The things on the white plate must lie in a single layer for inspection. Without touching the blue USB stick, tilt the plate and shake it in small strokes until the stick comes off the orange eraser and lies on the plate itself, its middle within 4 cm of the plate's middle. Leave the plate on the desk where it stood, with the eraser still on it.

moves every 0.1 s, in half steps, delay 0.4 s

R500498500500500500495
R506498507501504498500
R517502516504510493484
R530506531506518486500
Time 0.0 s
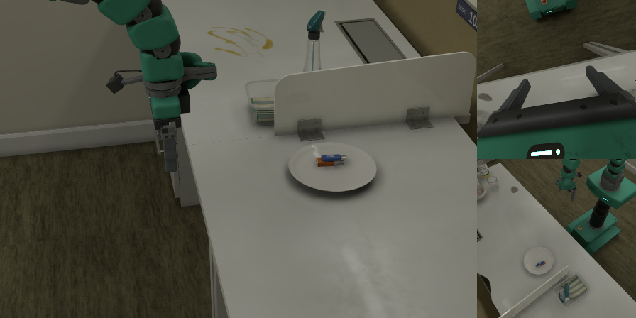C533 R465699561501600500482500598110e414602550

R543510542509526481489
R551514548511528480500
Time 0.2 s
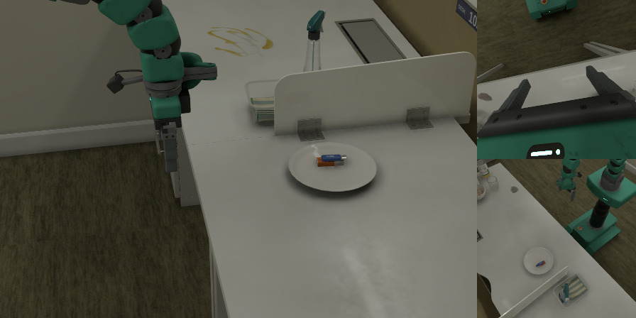C533 R465699562501600500482500598106e414602550

R551516550513530480489
R552518552514530477500
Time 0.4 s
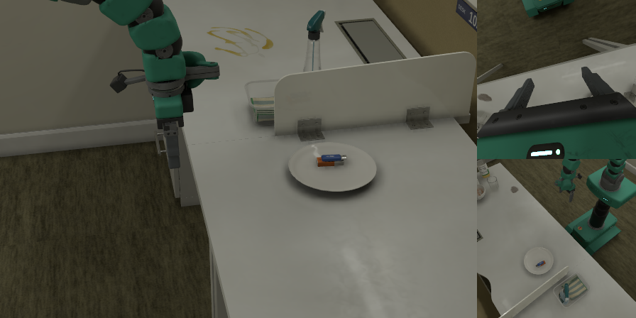C533 R468700564504600502487499599094e414602551

R551518550516528477490
R551520548517528479500
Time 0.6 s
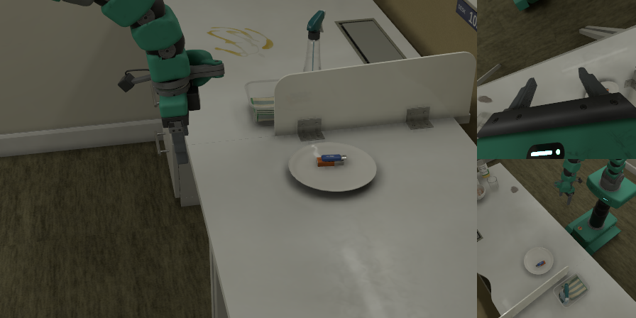C533 R473701569511599505497496600083e415603554

R551520548519528480489
R551520548521528479500
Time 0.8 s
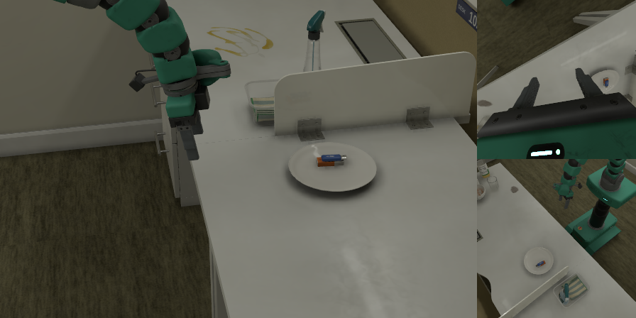C533 R479703575520598508508491599072e416605557

R548520547521528479489
R546524547521528479500
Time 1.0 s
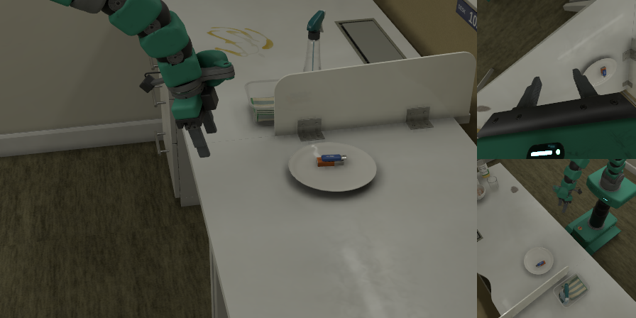C533 R485706580528596511518484597062e418607560

R546528547524526481490
R546532545524526481500
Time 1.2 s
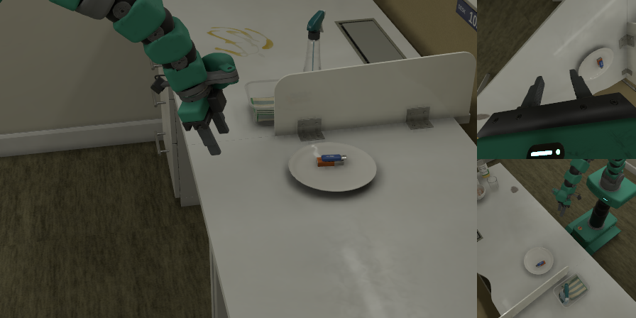C533 R491708585535592514527475593051e420610563

R545532543526526480490
R543532544526524482500
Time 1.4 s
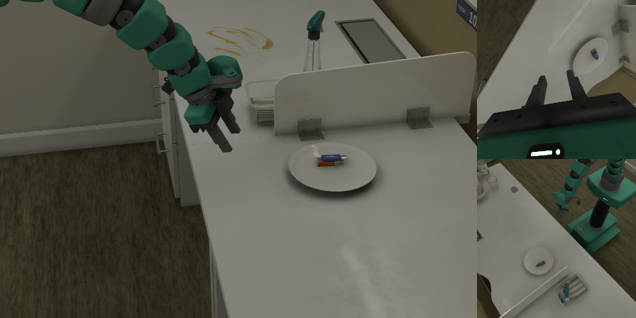C533 R496711590543589517535466588040e422613566

R542534540528522482500
R540538541528522482500
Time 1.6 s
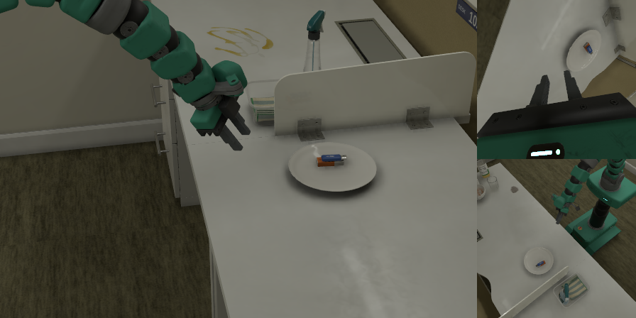C533 R501714595550584520541457580030e424617569

R537540537531522483500
R535544536531520483500
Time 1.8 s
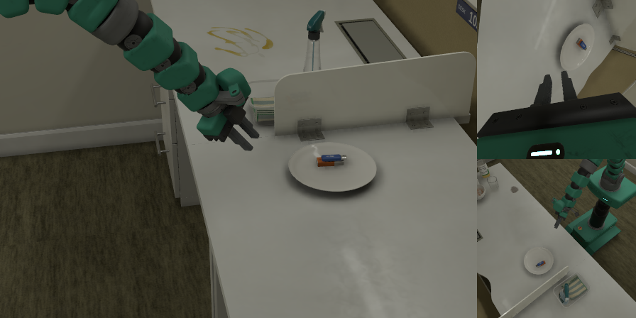C533 R506718600558579522545447572020e427622572

R531550531531518485500
R526552526531518485500
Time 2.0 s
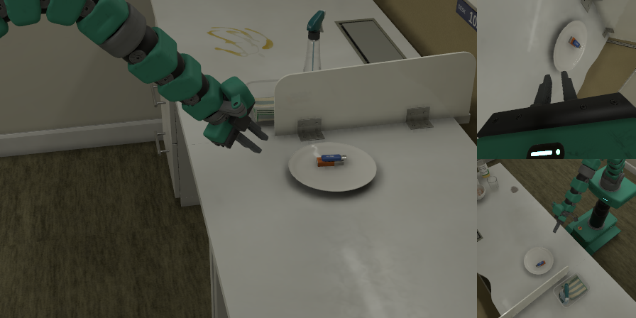C533 R511723605564573525547437562020e431627572

R522554521533518484500e529606477
R516552514529514486500
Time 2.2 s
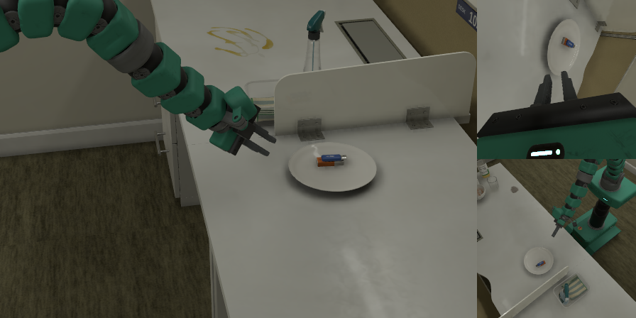C533 R515727609570566527548428550020e436634572

R508538508522510490500
R503520503514506492500
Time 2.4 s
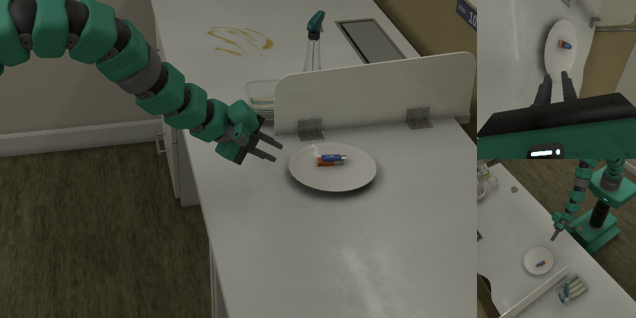C533 R519733612575559530547421538020e441644568

R501508502
hold
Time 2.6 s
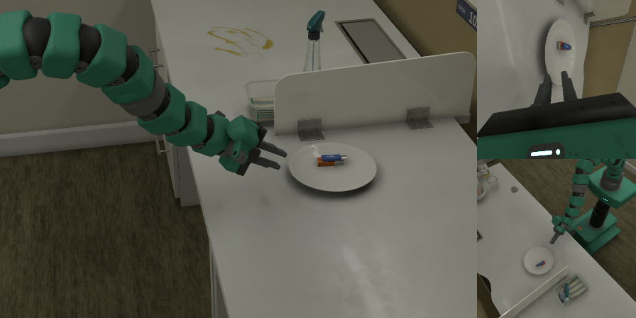C533 R521740614580552531545415525020e444655566

hold
hold
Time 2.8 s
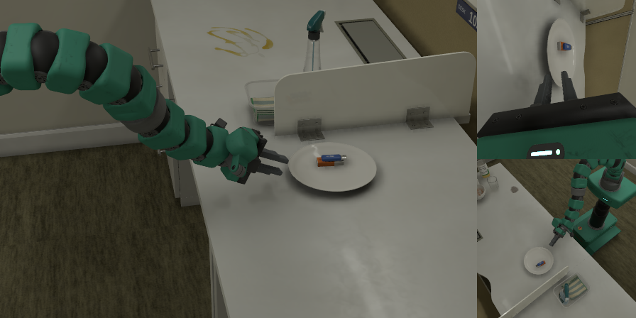C533 R522743614582547532543412518020e445663564

hold
hold
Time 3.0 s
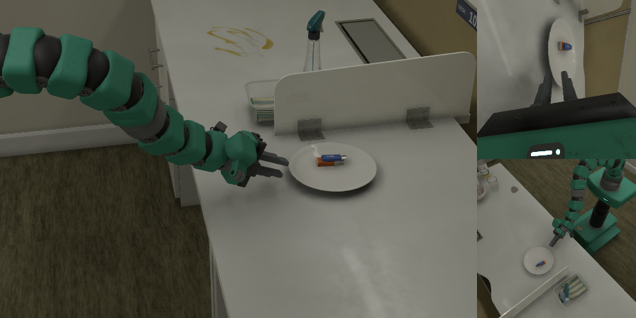C533 R522744614583545532542411516020e445666563

R500494500
hold
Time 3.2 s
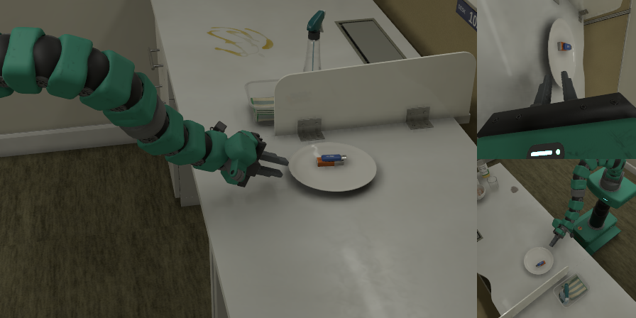C533 R522744614583545532542411516020e445666563

hold
R500498500
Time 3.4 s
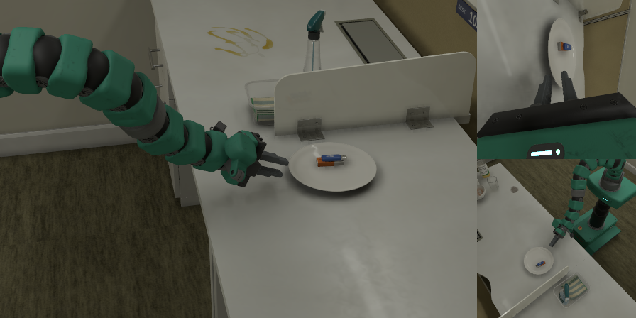C533 R522744614583545532542411516020e445666563

R507506504
R515516508
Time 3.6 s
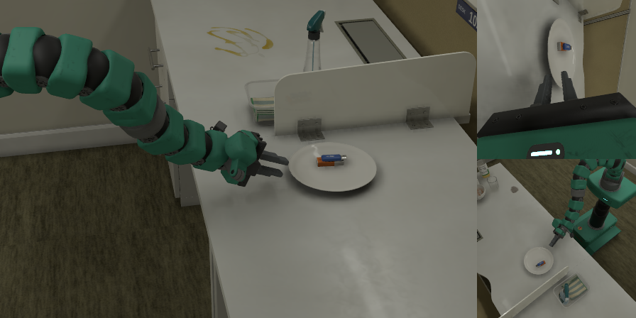C533 R522744614583545532542411517020e445666563

R524520510500502500500
R526518511
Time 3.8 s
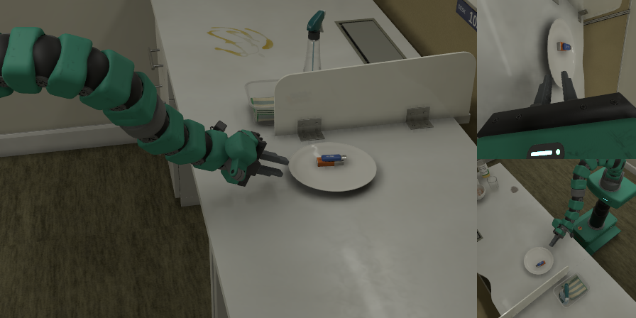C533 R522744614583545532542411517020e445666563

R524516510
R523508506
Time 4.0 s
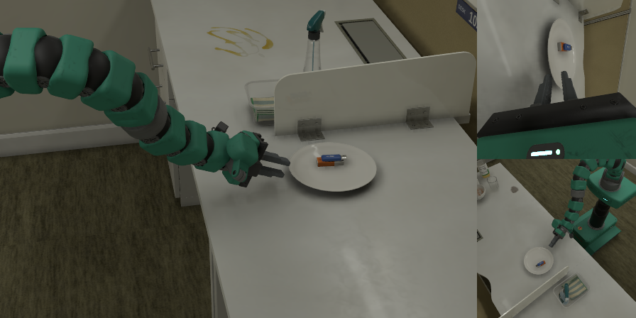C533 R524745615583545533542411517020e445667564

R516502506
R509498504
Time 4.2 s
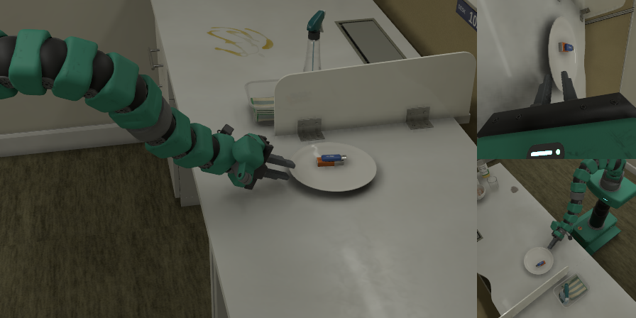C533 R527747616583545532542411516020e447669567

R504496501
hold
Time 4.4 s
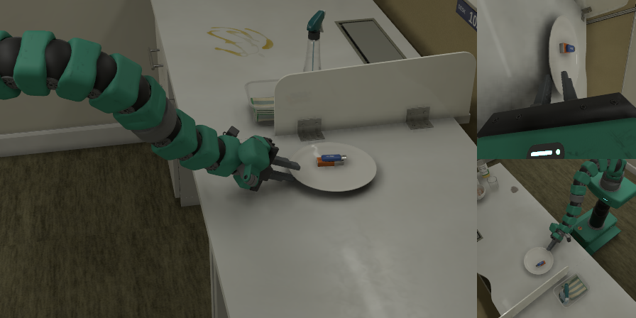C533 R530749617583545532542411516020e448671570

hold
R500496500500500500480
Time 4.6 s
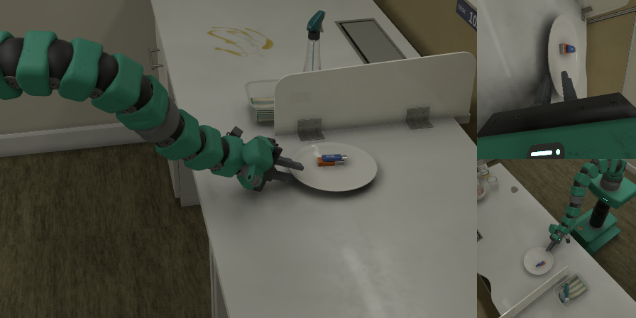C533 R531750618583545532542411516020e448672572

hold
hold
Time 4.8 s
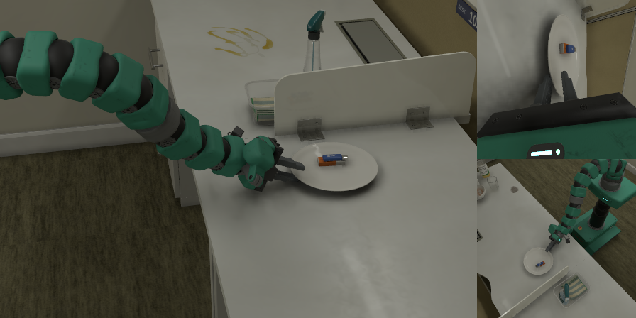C533 R532750618583545532542411516020e448672572

hold
hold
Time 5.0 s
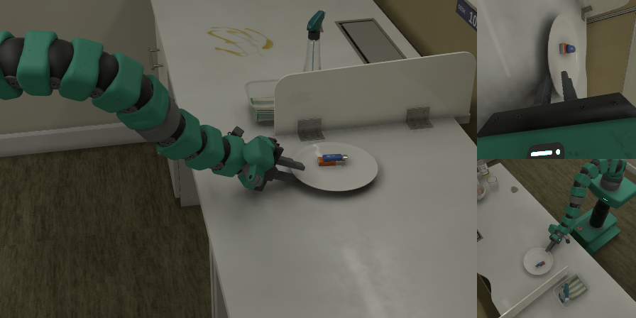C533 R532750618583545532542411516020e448672572

hold
hold
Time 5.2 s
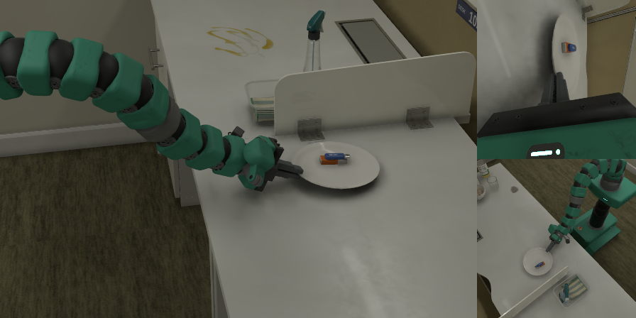C533 R532750618583546532543411516003e448672572

hold
R498494499
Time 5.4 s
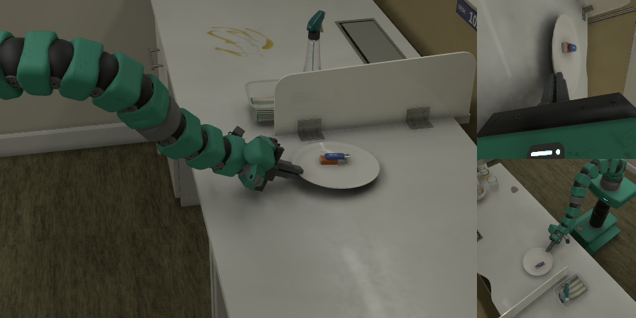C533 R532750618583546532543411516003e448672573

hold
hold
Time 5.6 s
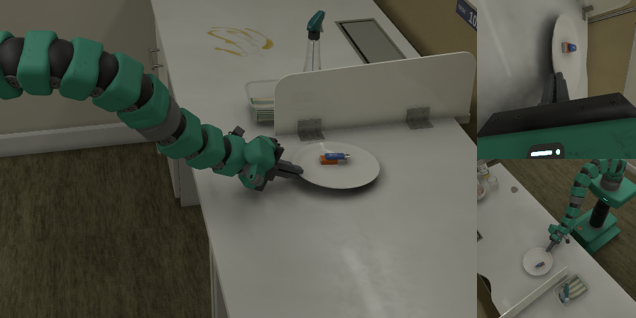C533 R532750618583546532543411516003e448672573

hold
R498486499501500496500
